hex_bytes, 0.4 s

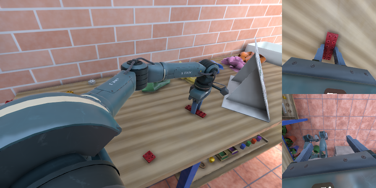R 420 168 -154, 0 100 0, 59 0 -81, 110. L 261 432 501, 0 100 -1, -73 -1 -68, 31. Base. Head 54 34. Camera 446, 0 57 82, 100 0 0

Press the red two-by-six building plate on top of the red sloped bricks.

8008008008008008000007608B873B7FE801782FFF800800800800800
